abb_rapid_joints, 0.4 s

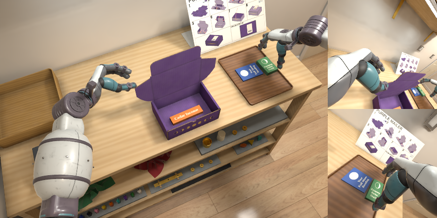R joints 69 55 -60 88 50 -53 33, 811 -378 885, 1 2 -100, 100 4 1, 107, tips 21 -6 154, 30 122 155, 6 121 155. L joints 63 53 -43 85 107 -41 24, 817 260 1050, -1 -86 -50, -100 0 2, 40, tips 21 -28 153, 30 -88 155, 6 -88 155. Torso joints 514. Base. Camera 187 352 1808, 51 -17 -84, -39 -92 -5
T_ROB_R: MoveAbsJ [68.8,54.7,-59.6,87.9,50.1,-52.7,32.7], vmax, fine, tool0;
T_ROB_R: g_MoveTo 106.9;
T_ROB_R: Set_thumb [21.0,-5.6,153.8];
T_ROB_R: Set_index [30.0,122.0,154.9];
T_ROB_R: Set_middle [5.6,121.4,154.6];
T_ROB_L: MoveAbsJ [62.5,53.4,-43.1,85.2,106.9,-40.8,23.6], vmax, fine, tool0;
T_ROB_L: g_MoveTo 39.7;
T_ROB_L: Set_thumb [21.2,-27.9,153.3];
T_ROB_L: Set_index [29.7,-87.9,154.7];
T_ROB_L: Set_middle [6.3,-88.1,154.8];
Set_torso [514.3];
Set_base [0.0,0.0,0.0];

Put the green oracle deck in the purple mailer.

T_ROB_R: MoveAbsJ [66.2,53.0,-59.9,85.3,47.9,-49.5,33.0], vmax, fine, tool0;
T_ROB_R: g_MoveTo 108.3;
T_ROB_R: Set_thumb [21.0,-6.6,153.8];
T_ROB_R: Set_index [29.9,121.9,154.9];
T_ROB_R: Set_middle [5.7,121.7,154.6];
T_ROB_L: MoveAbsJ [62.4,53.5,-43.1,85.4,107.0,-40.8,23.6], vmax, fine, tool0;
T_ROB_L: g_MoveTo 39.4;
T_ROB_L: Set_thumb [21.3,-27.7,153.3];
T_ROB_L: Set_index [29.6,-87.4,155.0];
T_ROB_L: Set_middle [6.3,-87.4,154.7];
Set_base [-0.1,0.1,0.0];
